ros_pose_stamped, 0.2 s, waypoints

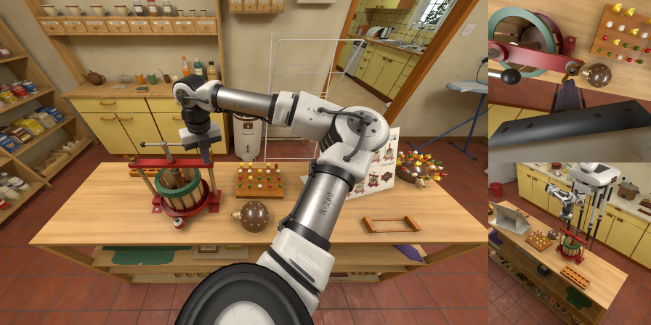R 654 127 294, 0 0 -100, 44 -90 0, 0. Base. Head 0 44. Camera 252 0 667, 72 0 -69, 0 -100 0
pose: {position: {x: 0.6539, y: 0.1270, z: 0.2940}, orientation: {x: 0.974, y: 0.225, z: 0.001, w: 0.001}}
gripper: {position: 0.0000}
base: {forward: 0.0000, left: 0.0000, turn_left: 0.000}
head: {pan: 0.000, tilt: 0.768}

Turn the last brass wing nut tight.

pose: {position: {x: 0.6680, y: 0.1510, z: 0.2930}, orientation: {x: 0.958, y: 0.288, z: -0.003, w: 0.000}}
base: {forward: -0.0003, left: -0.0001, turn_left: 0.000}
